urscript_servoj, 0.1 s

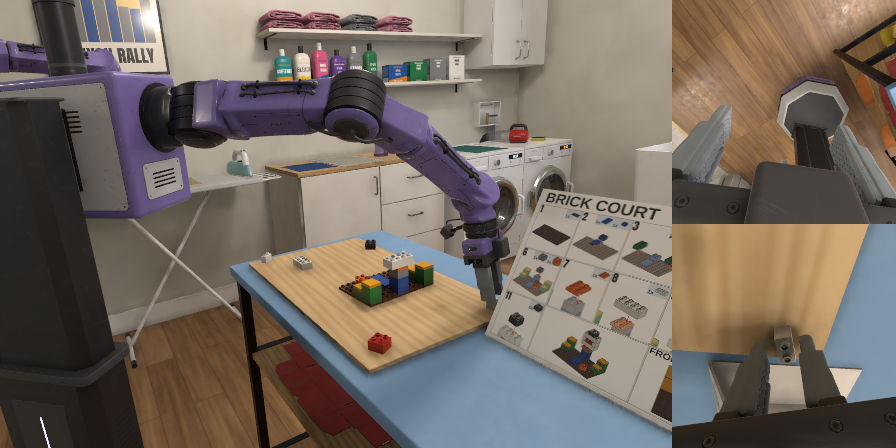R joints 69 100 70 69 80 62 -108, 226 -769 49, -10 -18 -98, 88 -47 0, 30. L joints 153 49 36 102 -23 -102 64, 478 292 387, 0 0 -100, 0 -100 0, 94. Torso joints 816. Camera -642 -679 444, 93 25 -27, 24 -97 -6
servoj([1.2044, 1.7401, 1.2226, 1.1964, 1.3951, 1.0813, -1.8926]) # right
rq_move(175) # right
servoj([2.6669, 0.8557, 0.6315, 1.7864, -0.4035, -1.7752, 1.1242]) # left
rq_move(0) # left
set_torso([0.816])

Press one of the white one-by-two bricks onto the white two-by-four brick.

servoj([1.2020, 1.7052, 1.1763, 1.1642, 1.4445, 1.0325, -1.8835]) # right
servoj([2.6675, 0.8565, 0.6312, 1.7870, -0.4038, -1.7754, 1.1243]) # left
